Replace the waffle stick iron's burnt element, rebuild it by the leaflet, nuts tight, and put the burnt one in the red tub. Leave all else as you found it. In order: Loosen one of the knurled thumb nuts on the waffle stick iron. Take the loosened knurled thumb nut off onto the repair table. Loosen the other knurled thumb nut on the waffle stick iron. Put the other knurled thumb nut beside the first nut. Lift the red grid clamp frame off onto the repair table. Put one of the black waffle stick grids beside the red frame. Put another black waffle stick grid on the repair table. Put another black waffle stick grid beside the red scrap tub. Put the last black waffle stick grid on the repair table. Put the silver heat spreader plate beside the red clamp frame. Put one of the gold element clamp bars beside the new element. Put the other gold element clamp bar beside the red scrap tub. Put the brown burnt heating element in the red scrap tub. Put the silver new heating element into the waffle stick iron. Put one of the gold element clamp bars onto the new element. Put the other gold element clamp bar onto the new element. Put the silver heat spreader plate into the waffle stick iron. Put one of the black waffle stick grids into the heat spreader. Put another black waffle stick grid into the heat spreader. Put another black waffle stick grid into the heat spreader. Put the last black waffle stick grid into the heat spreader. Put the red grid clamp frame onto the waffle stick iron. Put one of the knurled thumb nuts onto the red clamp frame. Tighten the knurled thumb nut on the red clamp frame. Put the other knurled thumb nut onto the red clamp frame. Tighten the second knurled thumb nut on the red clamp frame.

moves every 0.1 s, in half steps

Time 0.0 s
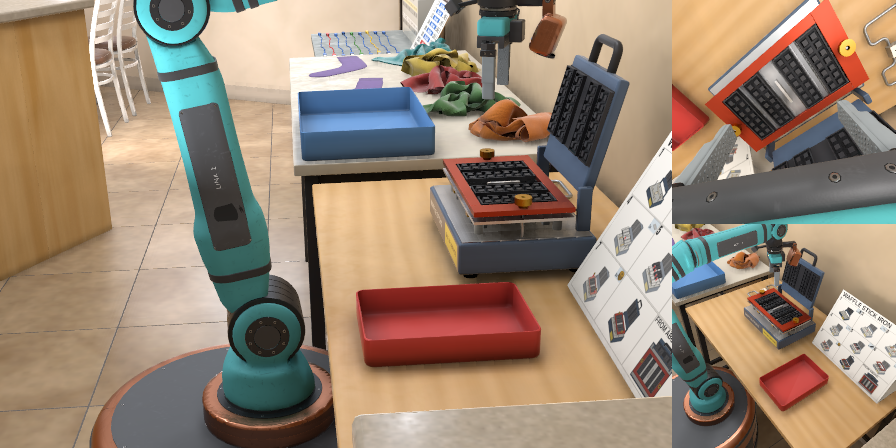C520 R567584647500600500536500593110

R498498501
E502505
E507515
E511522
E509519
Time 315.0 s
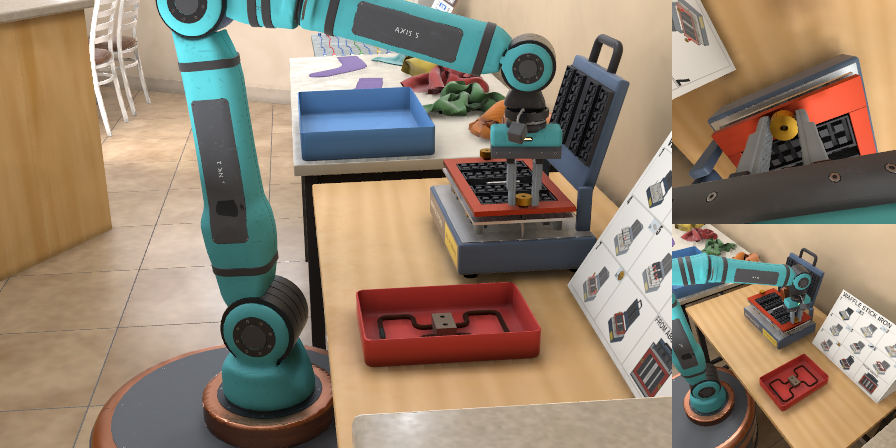C520 R573624608500600500403500522026

R500498500502642500500
R500498500502642499500
R500498500502642499500
R500498500500642500500
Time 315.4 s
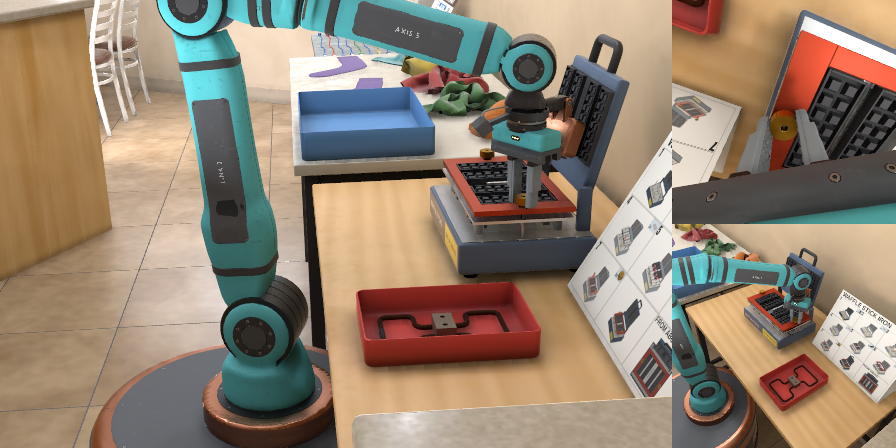C520 R573624608500600500449500586026

R500498500500644500500
R500498500500644500500
R500498500500642498500
R500498500500642498500
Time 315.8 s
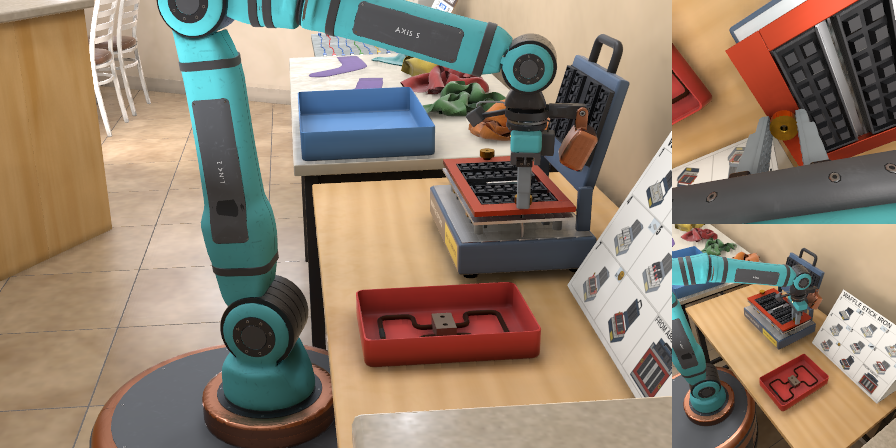C520 R573624608500600500529500596026

R500498500500642498500
R500498500499642498500
R500498500500642500500
R500498500500642500500
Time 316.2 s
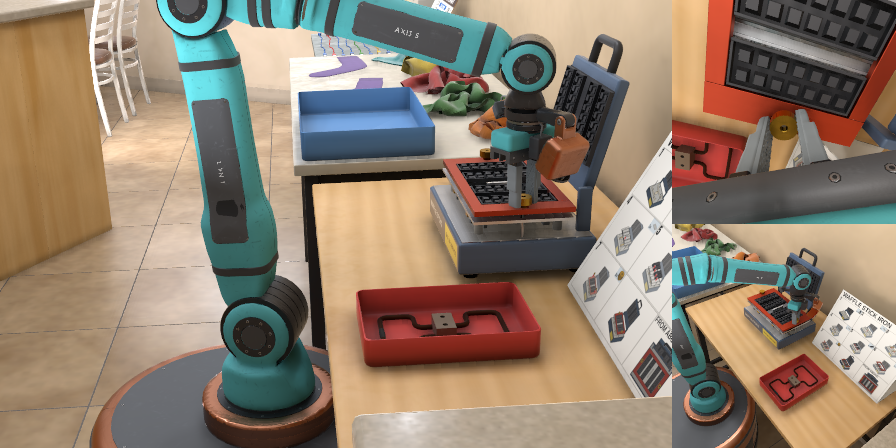C520 R573624608500600500589500545026

R500498500500644500500
R500498500500642500500
R500498500500642500500
R500498500500642500500
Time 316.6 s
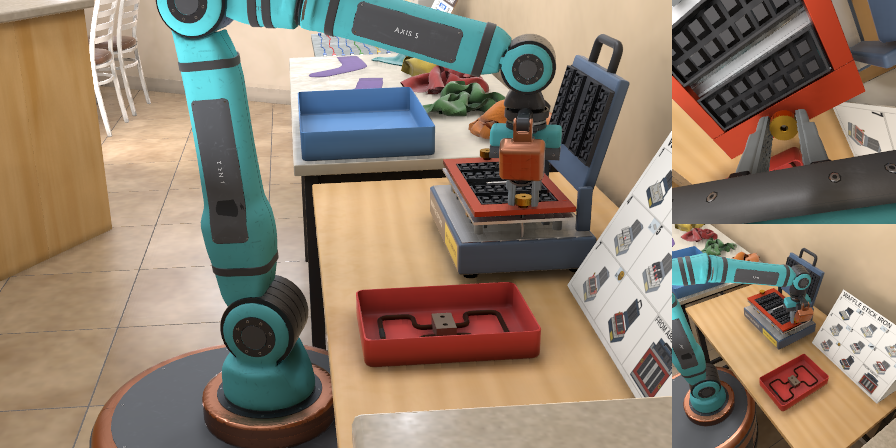C520 R573624608500600500594500466026

R500498500500642500500
R500498500500642500500
R500498500500636500500
R500498500500598500500
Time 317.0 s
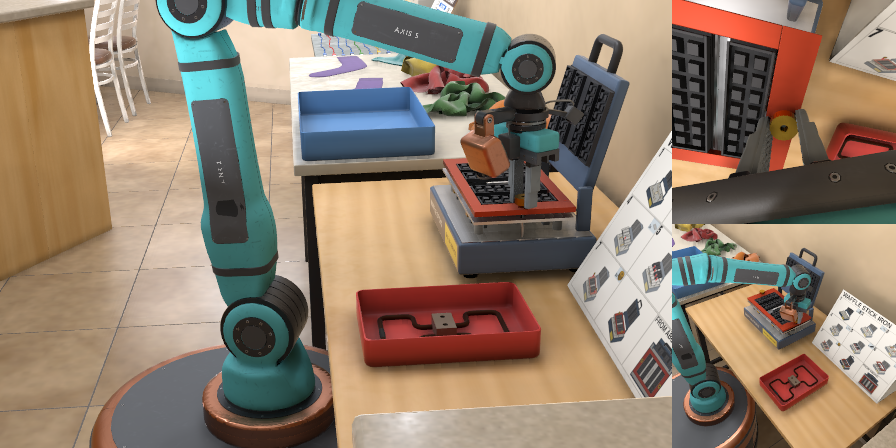C520 R573624608500600500541500409026

R498498499500554500500
hold
hold
hold
hold
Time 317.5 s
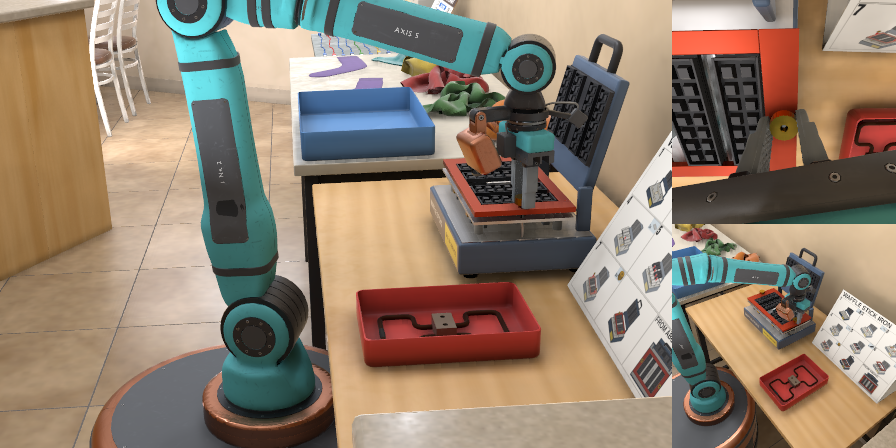C520 R573624608500600500527500404026

R500498500500500500510
R500498500500500500508
hold
R498498501
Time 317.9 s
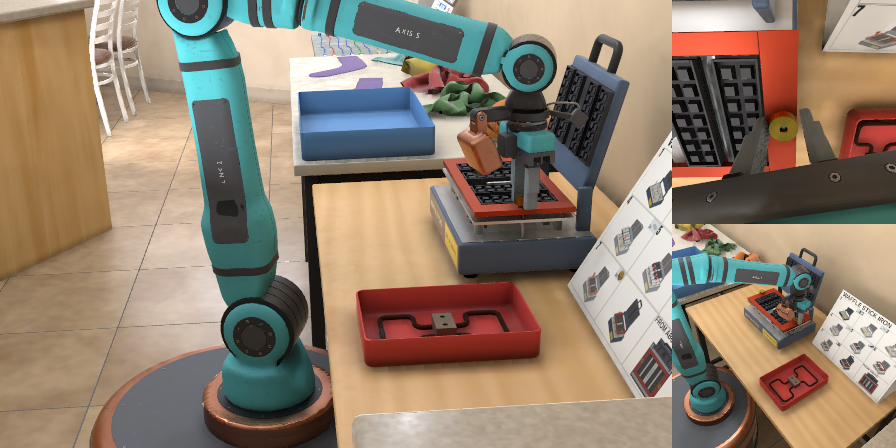C520 R573624608500600500527500404034

R498498501500476500500
R498498501500432500500
R498498499500390500500
R498498499500366500500
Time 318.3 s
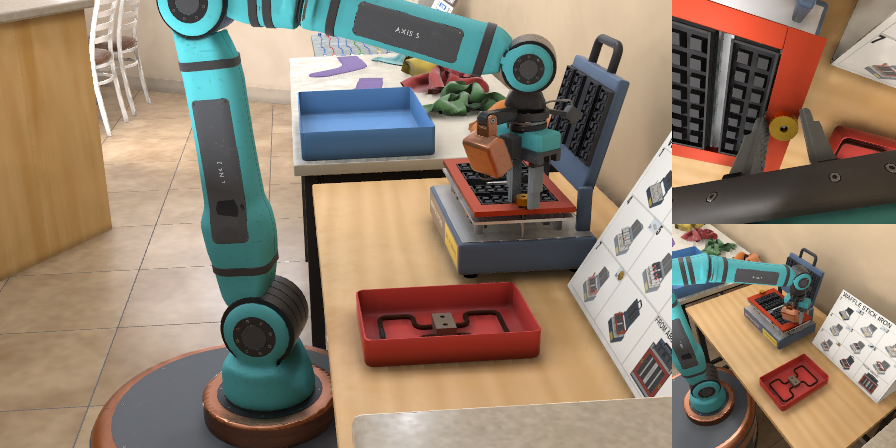C520 R573624608500600500562500421034

R497496501500360500500
R499496501500358500500
R498498501500358500500
R498498501500358500500
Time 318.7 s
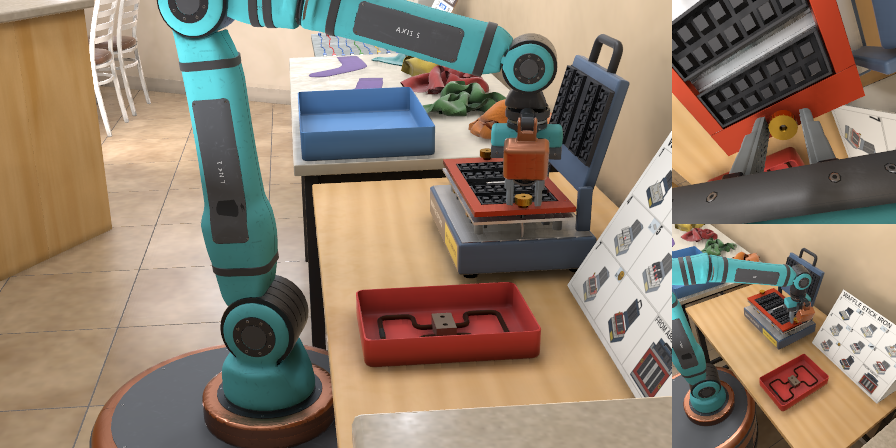C520 R573624608500600500600500491034

R498498500500358498500
R498498500500358498500
R498498500500358498500
R498498499500358500500
